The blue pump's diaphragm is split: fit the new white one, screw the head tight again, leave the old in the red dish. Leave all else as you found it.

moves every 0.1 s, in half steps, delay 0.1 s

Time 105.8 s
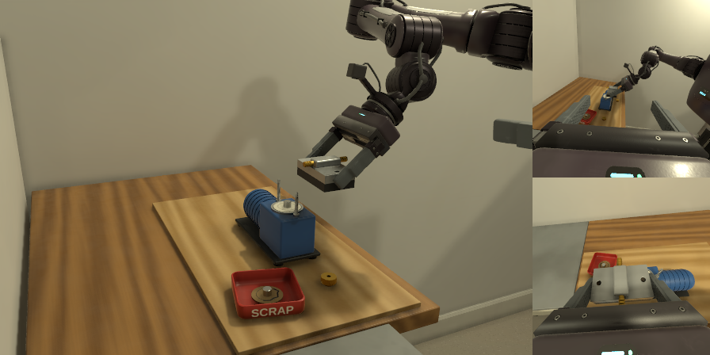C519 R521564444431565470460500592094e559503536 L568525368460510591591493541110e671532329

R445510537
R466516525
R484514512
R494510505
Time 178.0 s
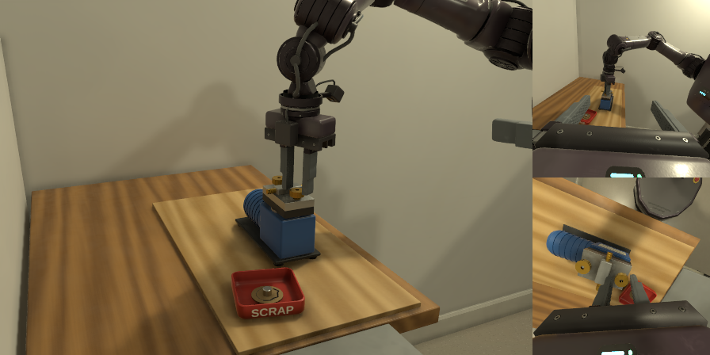C519 R514573445500600500582500443031e556484505 L568525368460510591591493541110e671531329

R503498503500392500500
R501498502500392500500e504492489
R501500502500392500500e499504493
R501500504499390498500
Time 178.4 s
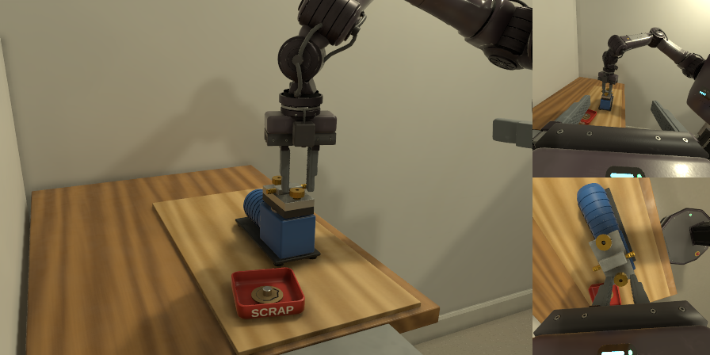C519 R514573445500600500598500521031e557481503 L568525368460510591591493541110e671531329

R501498504499392498500e498504494
R503498503500392500500
R503500503500392500500e498506494
R501498502498392501500e496508495
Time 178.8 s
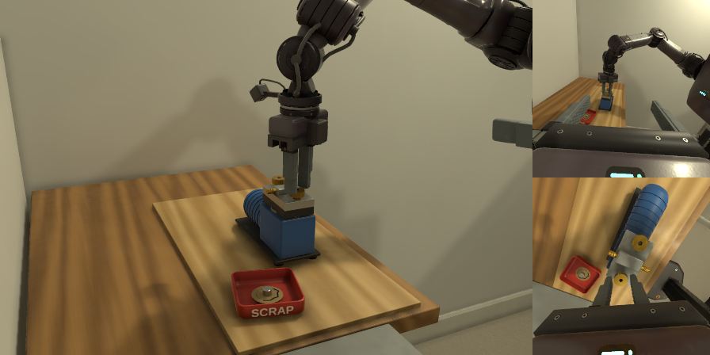C519 R514573445500600500550500586031e558480503 L568525368460510591591493541110e671531329

R500500503498392501500
R503500503500392500500e499504493
R503498503500392500500
R500498503500392500500e498506494
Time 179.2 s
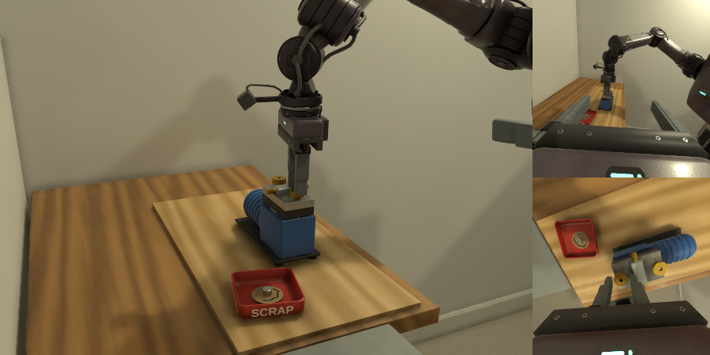C519 R514573445500600500470500596031e558480503 L568525368460510591591493541110e671531329

R501498502500390500500e496508495
R503500503500390500500
R503500503500392500500e498504494
R503498503500392500500
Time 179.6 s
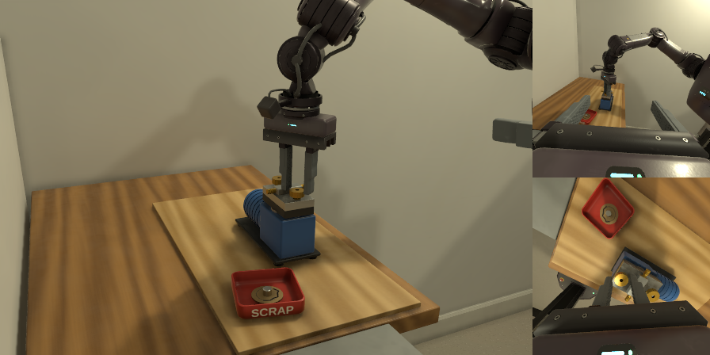C519 R514573445500600500409500542031e558480503 L568525368460510591591493541110e671531329

R501500504500392500500e498506494
R500498503500396500488
R501500504499422498500e501500492
R503498503500454500500
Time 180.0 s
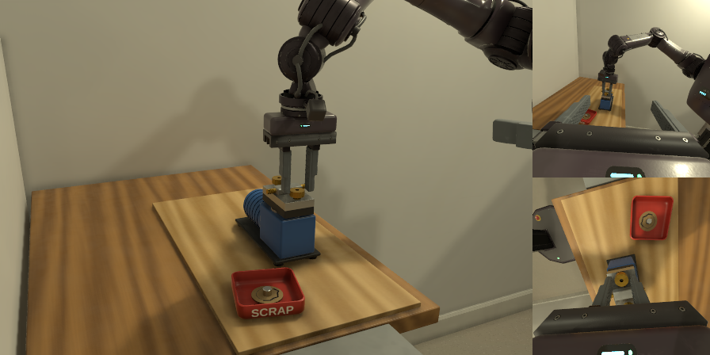C519 R514573445500600500407500463031e558480503 L568525368460510591591493541110e671531329

R503498503500494500500
R503498503500528500500
R504498502500566500500
R503498503500594500494
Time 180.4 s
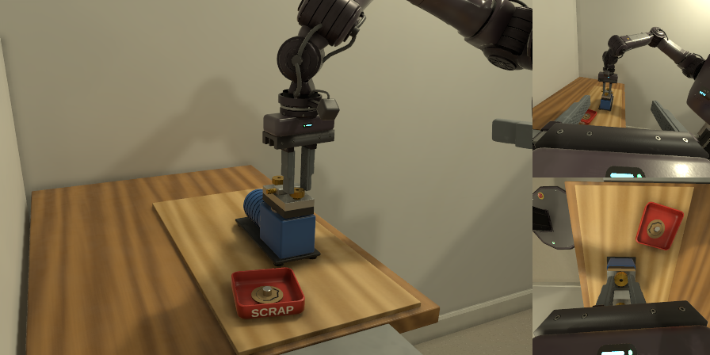C519 R514573445500600500411500455023e558480503 L568525368460510591591493541110e671531329

R503498503500606500500
R503498503498608501500
R503498503498608501500
R503498503500608500500e496508493
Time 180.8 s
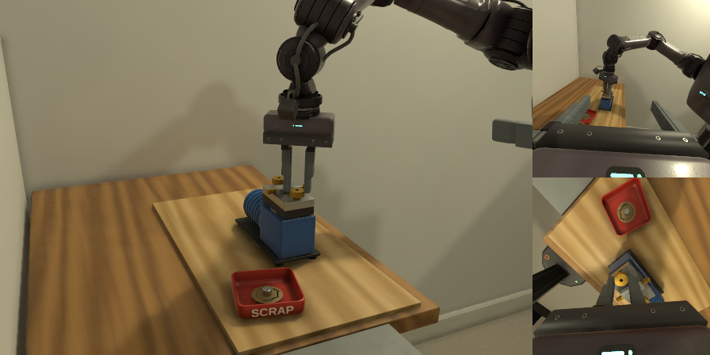C519 R514573445500600500404500529023e556485505 L568525368460510591591493541110e671531329

R501500502500610500500e499502490
R501500502500608500500e501500492
R501498502500608500500e502496490
R503498503500608500500e501498492
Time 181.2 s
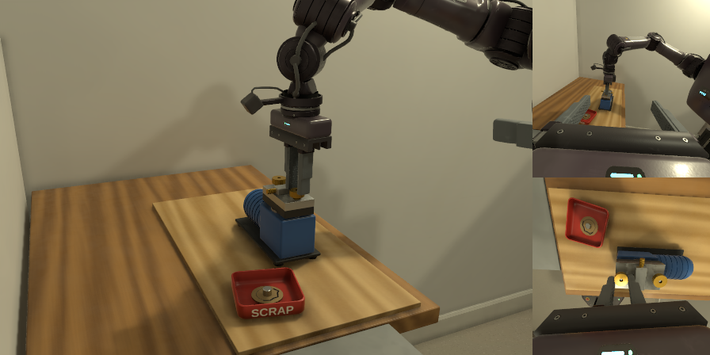C519 R514573445500600500457500590023e555486505 L568525368460510591591493541110e671531329

R503498503500608500500e499502493
R503498503500608500500e498506494
R501498504500608500500e498504491
R501500504500610500500e498504491
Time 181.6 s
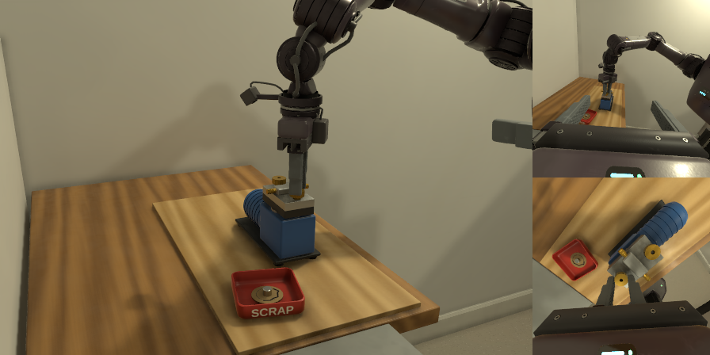C519 R514573445500600500537500593023e555486505 L568525368460510591591493541110e671531329

R501498504500610500500e499502490
R501498504500608500500e498504491
R501498504500608500500e498502489
R501498504500610500500e499502490
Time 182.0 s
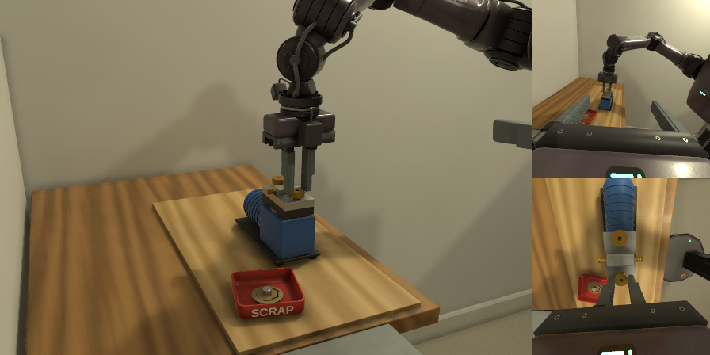C519 R514573444500600500593500536023e555486505 L568525368460510591591493541110e671531329

R503500503500608500500e501498489
R503500503500608500500
R504498505500608500500e498502491
R504498505500604500510
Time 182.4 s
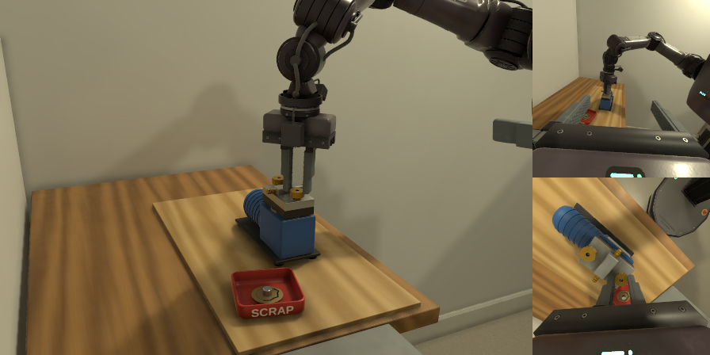C519 R514573444500600500589500455023e555486506 L568525368460510591591493541110e671531329

R504500505502578499508e498506491
R504500505500548497500
R504500505500524500500e501498489
R503498503
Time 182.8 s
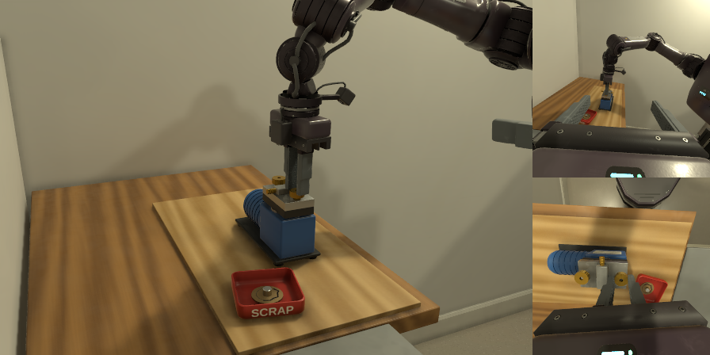C519 R514573445500600500549500413029e555487505 L568525368460510591591493541110e671531329

hold
hold
hold
hold
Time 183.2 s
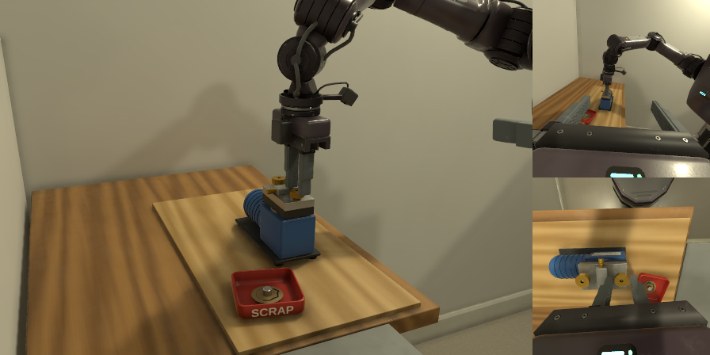C519 R514573445500600500546500411031e555486505 L568525368460510591591493541110e671531329

hold
R503498503500484500500
R501498502500464500500
R501498502500434500500
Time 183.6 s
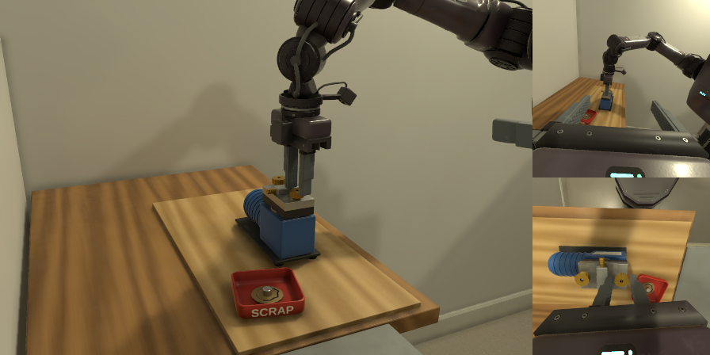C519 R514573445500600500553500415031e555486505 L568525368460510591591493541110e671532329

R501498502500408500500
R503500503500396500500e508480485
R503500503500394500500
R501498502499394498500
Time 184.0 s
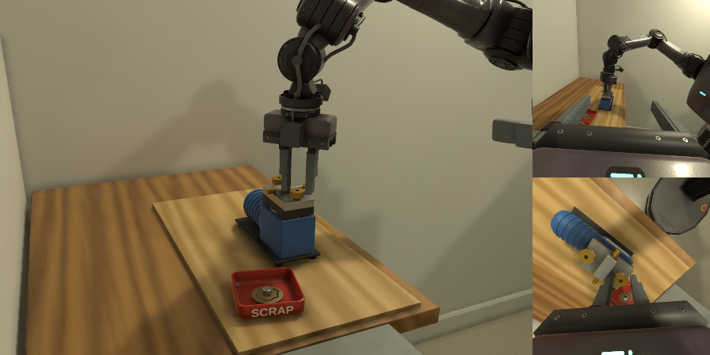C519 R514573445500600501595500469031e557482504 L568525368460510591591493541110e671531329

R500498503499392498500e501498492
R501498504500392500500e497506497
R501500504500394500500e496508495
R503500503500394500500
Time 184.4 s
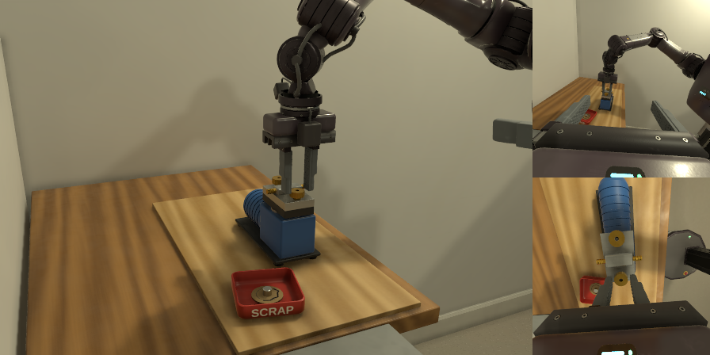C519 R514573445500600500587500549031e557481503 L568525368460510591591493541110e671531329

R501500502498394501500e499504496
R503498503498394501500
R501500504500398500488e498506494
R501498502500422500500
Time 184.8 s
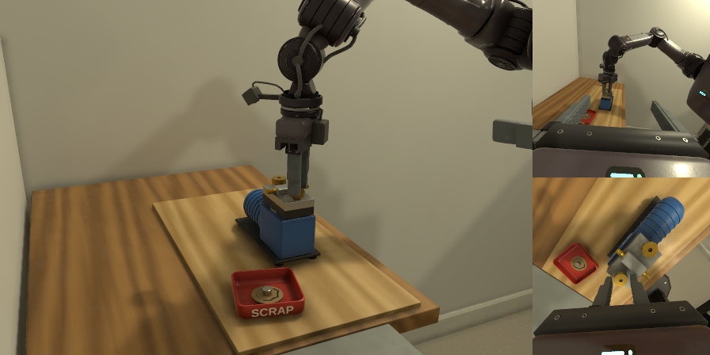C519 R514573445500600500525500597031e558480503 L568525368460510591591493541110e671532329

R503500503500456500500
R503498503500494500500
R503498503500528500500
R500498503500566500500
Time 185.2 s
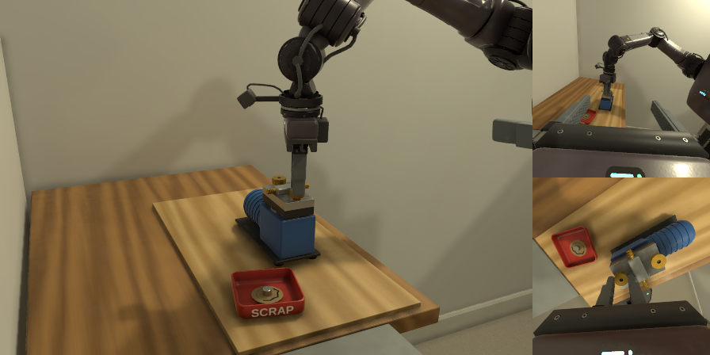C519 R514573445500600500503500600024e558480503 L568525368460510591591493541110e671531329

R500498503500590500507
R500498503500576500500
R501498504500546500500
R501498504498508501500
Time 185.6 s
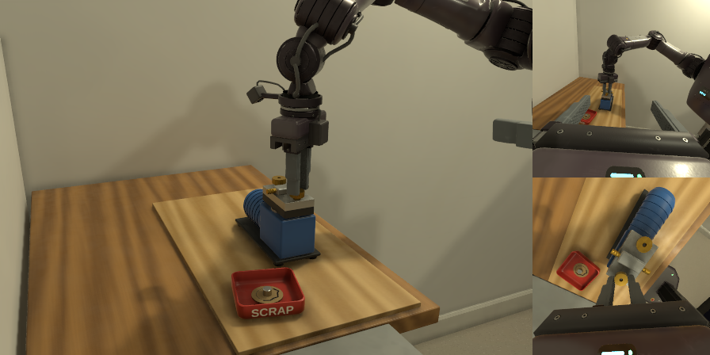C519 R514573444501600500554500584023e556484504 L568525368460510591591493541110e671531329

R501498504498472501500
R503498503500432500500e507484483
R503498500500402500500
R501498502500388500500e504490486
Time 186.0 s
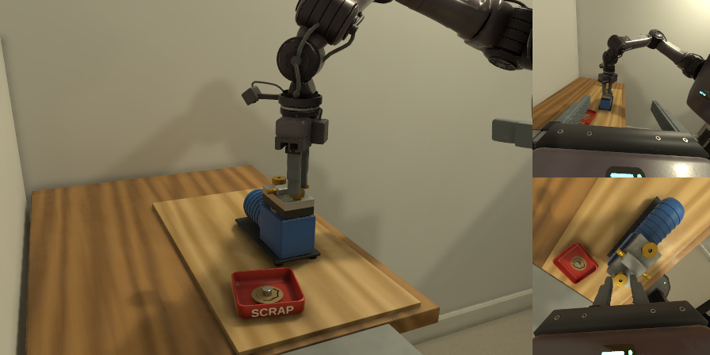C519 R514573445500600500525500597031e557483504 L568525368460510591591493541110e671531329

R503498503500386500500
R503500503500386500500e501500492
R503500503500386500500e497508497
R501500504500388500500
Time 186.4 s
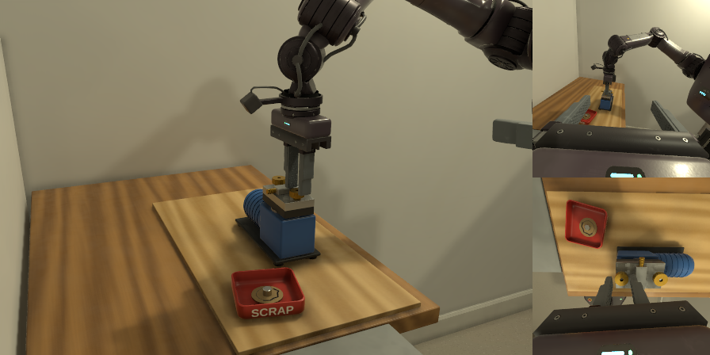C519 R514573445500600500442500581031e558480503 L568525368460510591591493541110e671531329

R500498503500388500500e499502493
R501498502500386500500e496508495
R503500503499386498500e498506494
R503504503499386498500e498506494
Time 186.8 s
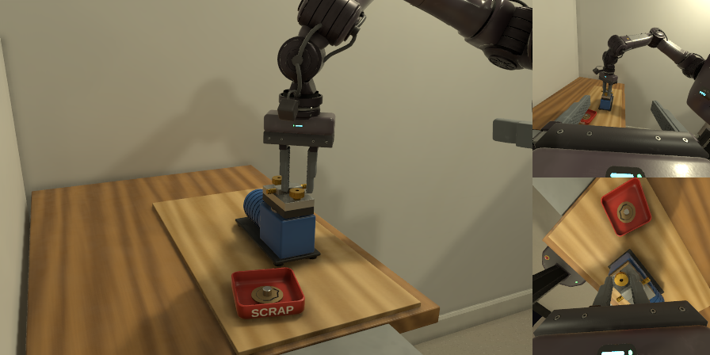C519 R514573445500600500400500509031e557481503 L568525368460510591591493541110e671531329

R503506503500392500483
R503506503500420500500e498506494
R501502502500452500500
R500502503500492500500e493516498
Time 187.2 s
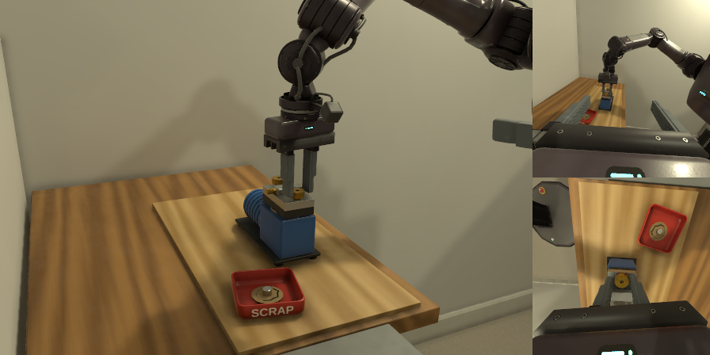C519 R515574445500600500418500443031e557481503 L568525368460510591591493541110e671531329

R500498503500528500500
R501500504500568500500
R501500504500600500500e494516500
R501500504500612500500
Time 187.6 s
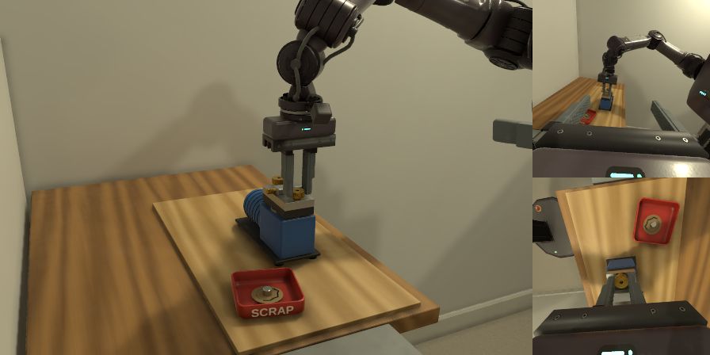C519 R514574444500600500404500473024e556484504 L568525368460510591591493541110e671531329

R503500503500614500500
R504500505500614500500e494516500
R504500505500614500500e499500493
R504500505500614500500
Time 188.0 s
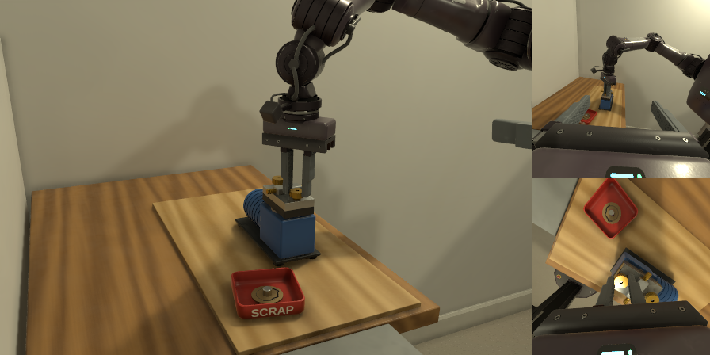C519 R514574444500600500417500556024e555487505 L568525368460510591591493541110e671531329

R504500505500614500500e499502493
R504500505500614500500e501498489
R504500505500614500500e501498489
R504500505500614500500
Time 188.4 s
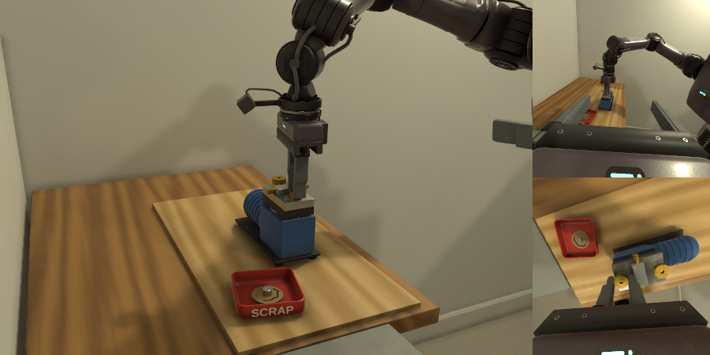C519 R514574445500600500489500599024e555487506 L568525368460510591591493541110e671531329

R503500503500612500500e497504487
R503500503502598499500
R503500503500584500500e499500490
R501500504500578500500
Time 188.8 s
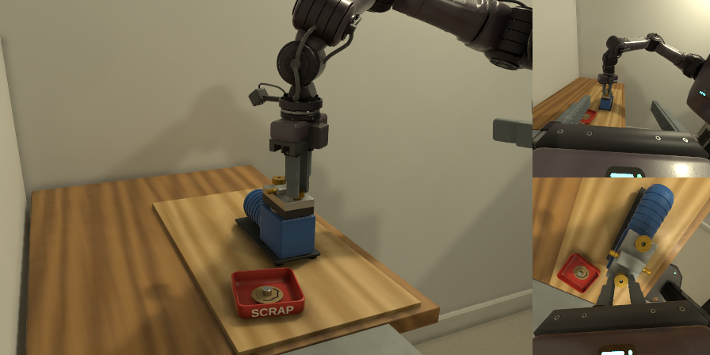C519 R514574444500600500561500579024e555487505 L568525368460510591591493541110e671531329

R501498504500576500500e498506491
R501498504500570500500e501498492
R503498503500566500500e501496489
R503498503500562500500
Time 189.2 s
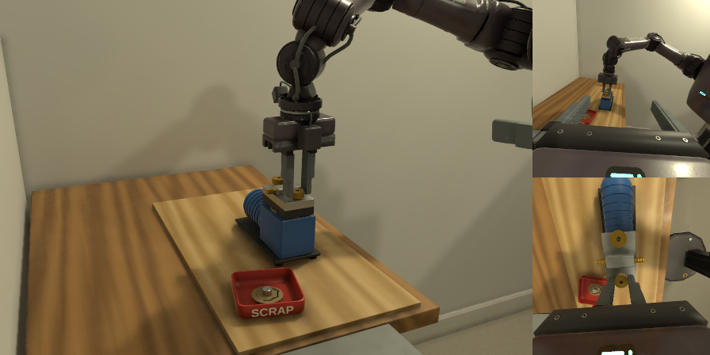C519 R514574445500600500593500537024e555487505 L568525368460510591591493541110e671531329

R503498503500556500500
R503498503500546500500e499500490
R503500503500534500510e504490489
R503498503500520500508
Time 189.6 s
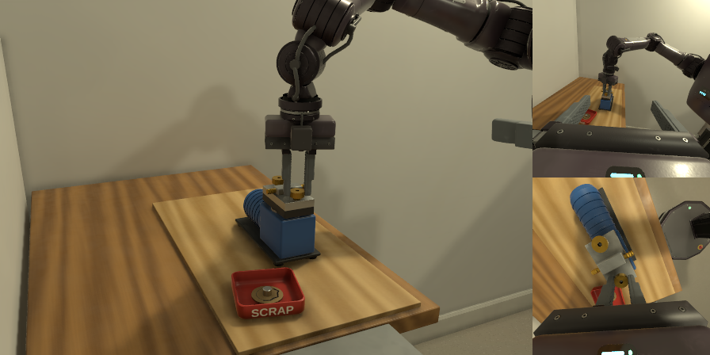C519 R514574445500600500600500500023e555487505 L568525368460510591591493541110e671531329

hold
hold
hold
hold
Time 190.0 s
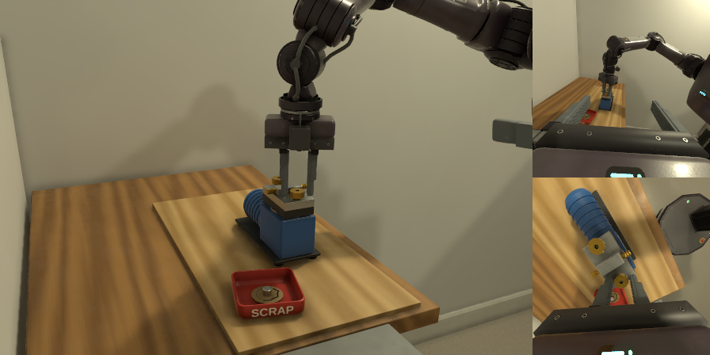C519 R514574445500600500600500494031e555486505 L568525368460510591591493541110e671531329

hold
hold
R503480503497484505500
R502462506495464515533
R502456511494440527500
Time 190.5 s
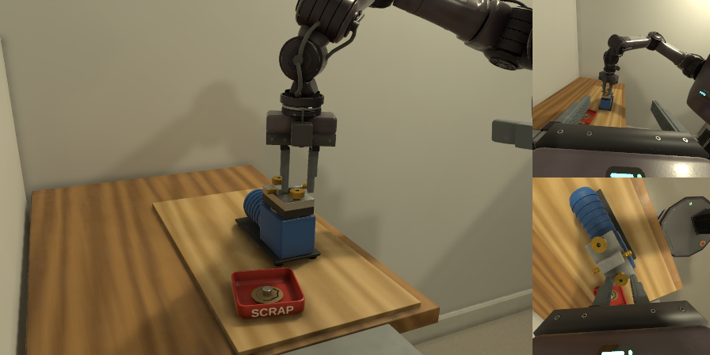C519 R514571445497600499600503503031e556485506 L568525368460510591591493541110e671531329

R504460517496424532540e523468560
R506464519502418538540e527470561
R506468516506418540540e524486561
R506472516511420543540e517506562
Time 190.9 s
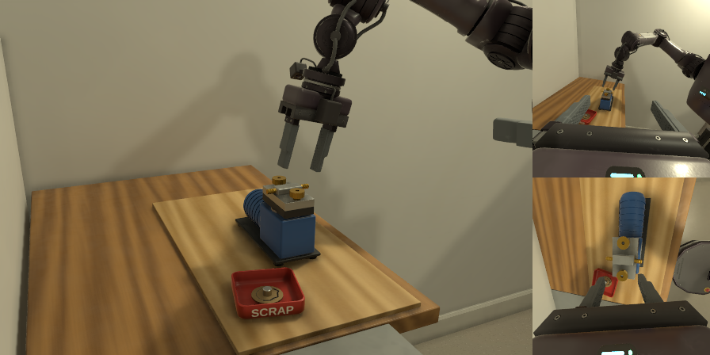C519 R515563448474596490578527556066e561478520 L568525368460510591591493541110e671531329

R507472518515422545537e512526566
R507472518522424547500e514524559
R509472519526426549500e517524557
R510468521530430550500e519528555
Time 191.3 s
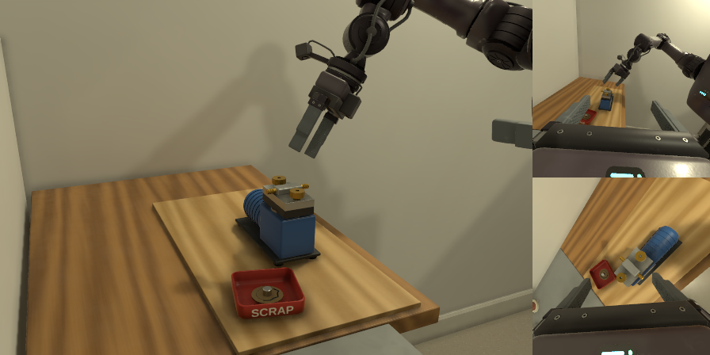C519 R516557451451585480521534592110e565482535 L568525368460510591591493541110e671531329

R511470522532436552500e523526554
R513474521531448545500
R511476519526462536500
R509484513518474524500e509528526
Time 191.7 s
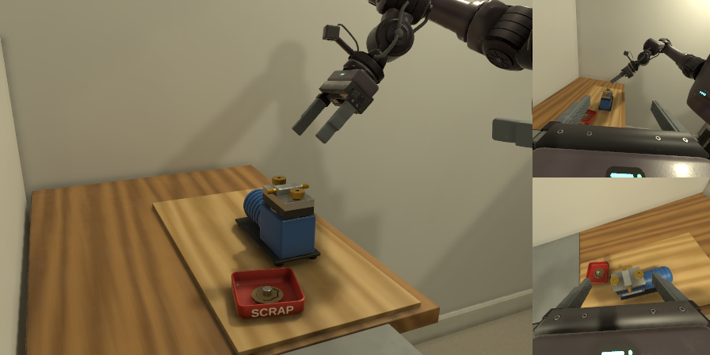C519 R519551455434570472470510595110e570487547 L568525368460510591591493541110e670531329

R505490509510486515500e503526516
R502496506505494506500
hold
hold
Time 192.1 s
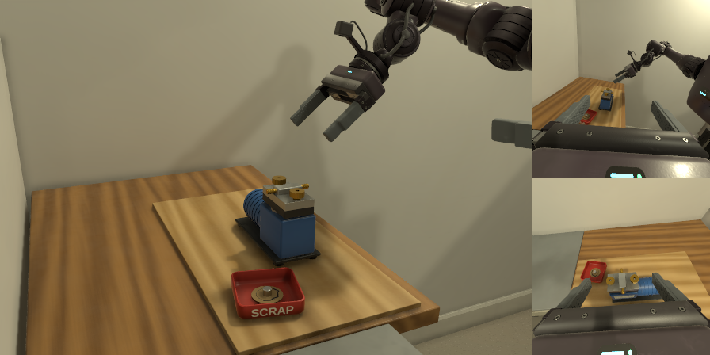C519 R519549457430565470460500592110e572491551 L568525368460510591591493541110e670531329

hold
hold
hold
hold
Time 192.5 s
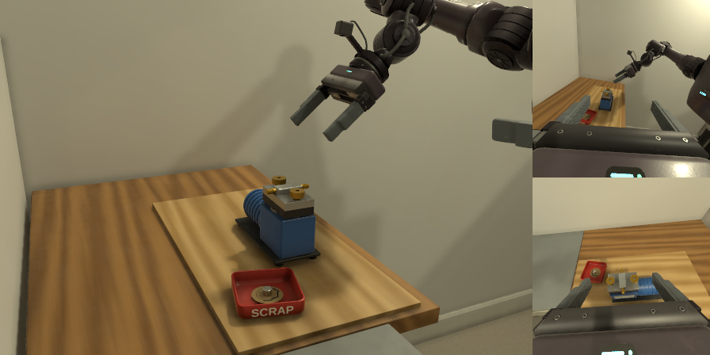C519 R519549457430565470460500592110e572491551 L568525368460510591591493541110e670531329

hold
hold
hold
hold
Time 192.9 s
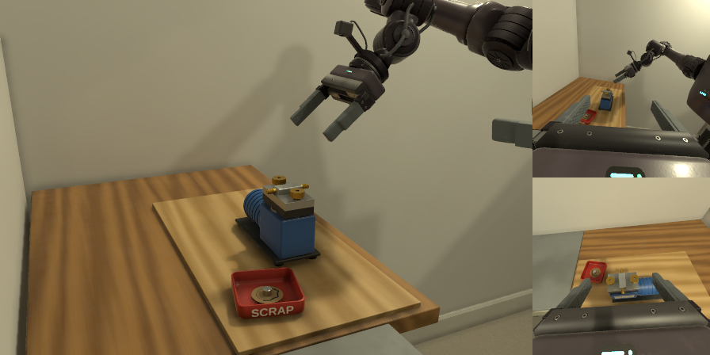C519 R519549457430565470460500592110e572491551 L568525368460510591591493541110e670531329

done
